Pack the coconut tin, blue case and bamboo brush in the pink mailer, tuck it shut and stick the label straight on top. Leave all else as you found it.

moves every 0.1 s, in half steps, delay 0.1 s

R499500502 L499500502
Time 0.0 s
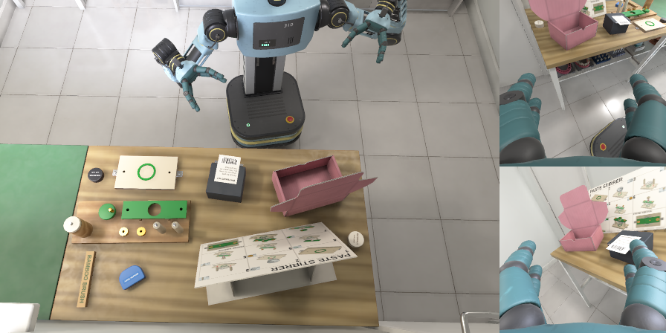C568 R466737411571507430432534435112t519434631i519566631m481566631r481434631e428803480 L599733454457550424411493545112t519566631i519434631m481434631r481566631e648775516

R499496502 L499496502
R499488502e500490500 L499490502e500490500
R499478502e500480500 L499478502e500480500
R499466502e502466501 L499466502e500468500
R499454502e500456500 L499454502e500454500
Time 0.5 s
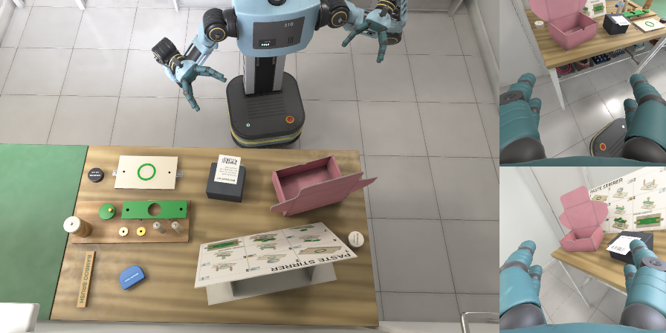C568 R466735411571507430432534435112t519434631i519566631m481566631r481434631e427802480 L599732454457550425411493545112t519566631i519434631m481434631r481566631e648773516

R499442502e497444497 L499442502e502442501
R499430502e492434493 L499430502e506430502
R499430502e494434494 L499428502e504428501
R499434504e497436497 L499432504e502434501
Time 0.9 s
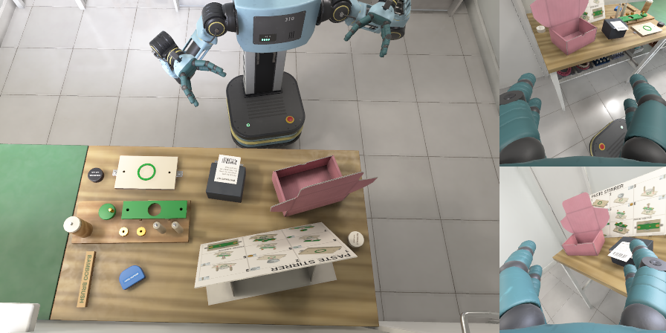C568 R466727411571507430432534435112t519434631i519566631m481566631r481434631e427794479 L599724453457550425411493545112t519566631i519434631m481434631r481566631e649765516

R499438504e500440500 L499438504e500440500
R499440502e500442500 L499440504e500442500
R499442502e501444503 L499444502e498446499
R499442502e502442501 L499442502e500444500
